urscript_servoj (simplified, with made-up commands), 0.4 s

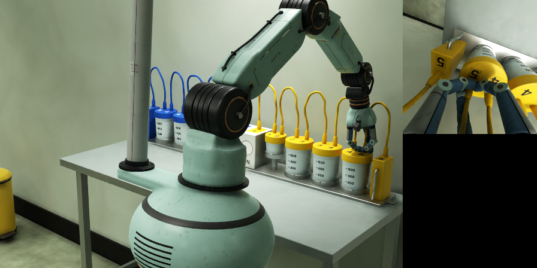R joints 3 48 77 -8 41 -76, 637 -59 149, 17 -11 -98, 20 98 -7, 9, tips 0 4 137, -3 14 138, -7 -17 138. Torso joints 315. Base. Camera -970 -802 676, 72 64 -27, 67 -75 0
servoj([0.0531, 0.8295, 1.3472, -0.1422, 0.7203, -1.3324])
rq_move(239)
set_thumb([0.000, 0.004, 0.137])
set_index([-0.003, 0.014, 0.138])
set_middle([-0.007, -0.017, 0.138])
set_torso([0.315])
set_base([0.000, 0.000, 0.0000])

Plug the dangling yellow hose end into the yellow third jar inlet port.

servoj([0.0497, 0.8222, 1.3342, -0.1514, 0.7271, -1.3189])
rq_move(171)
set_thumb([0.000, -0.031, 0.146])
set_index([0.023, 0.015, 0.147])
set_middle([-0.031, 0.019, 0.147])
set_base([0.000, 0.000, 0.0001])
